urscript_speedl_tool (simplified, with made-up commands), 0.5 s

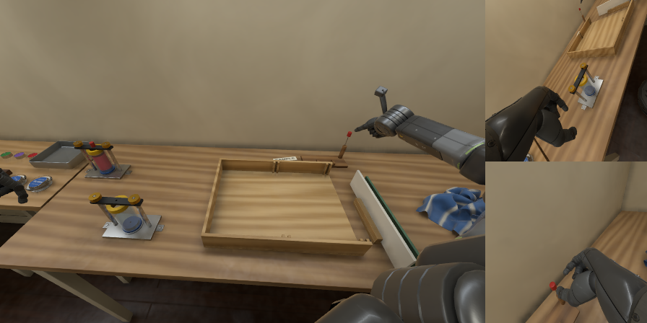R 486 382 673, -26 70 67, 94 0 35, 15, tips 15 26 124, 16 67 125, 6 44 74, -10 40 66, -21 39 59. L -524 340 256, 0 100 0, -63 1 -78, 22, tips 15 -21 124, 15 -73 125, 6 -43 74, -10 -40 66, -22 -40 59. Base. Head -27 39. Camera 576, 0 64 77, 100 0 0

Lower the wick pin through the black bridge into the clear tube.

right: speedl(in_tool([-0.008, 0.002, 0.075, -0.01, 0.01, -0.01]), a=5)
right: rq_move(215)
right: set_thumb([0.000, 0.000, 0.000])
right: set_index([0.000, 0.000, 0.000])
right: set_middle([0.000, 0.000, 0.000])
right: set_ring([0.000, 0.000, 0.000])
right: set_little([0.000, 0.000, 0.000])
left: speedl(in_tool([0.000, 0.001, 0.000, 0.00, 0.00, 0.00]), a=5)
left: rq_move(197)
left: set_thumb([0.000, 0.000, 0.000])
left: set_index([0.000, 0.000, 0.000])
left: set_middle([0.000, 0.000, 0.000])
left: set_ring([0.000, 0.000, 0.000])
left: set_little([0.000, 0.000, 0.000])
set_base([0.000, 0.000, 0.000])
set_head([0.00, 0.00])
